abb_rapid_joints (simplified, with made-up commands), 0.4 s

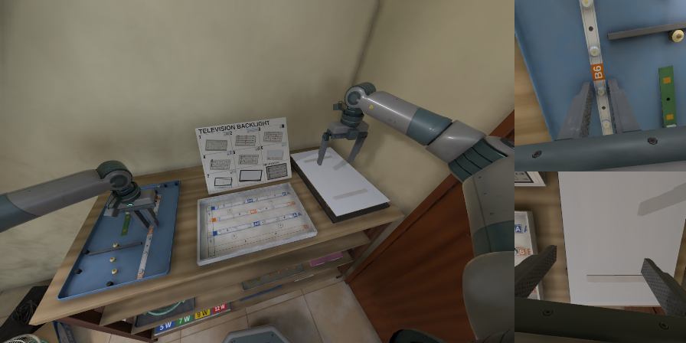R joints 85 52 -75 85 -94 100 -148, 660 -414 174, 0 0 -100, 0 -100 0, 128. L joints 75 58 -88 108 79 -82 -123, 560 348 16, 0 0 -100, -11 99 0, 25. Torso joints 677. Base. Camera 139 -11 610, 75 -10 -66, -14 -99 0
T_ROB_R: MoveAbsJ [85.2,52.4,-75.3,84.6,-94.1,100.4,-148.5], v10, fine, tool0;
T_ROB_R: g_MoveTo 128.0;
T_ROB_L: MoveAbsJ [75.0,57.6,-87.7,107.5,78.9,-82.3,-123.5], v10, fine, tool0;
T_ROB_L: g_MoveTo 24.7;
Set_torso [676.7];
Set_base [0.0,0.0,0.0];

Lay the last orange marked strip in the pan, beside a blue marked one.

T_ROB_L: MoveAbsJ [75.0,57.7,-87.6,107.6,78.8,-82.2,-123.4], v10, fine, tool0;
T_ROB_L: g_MoveTo 8.7;
Set_base [0.0,0.1,0.0];
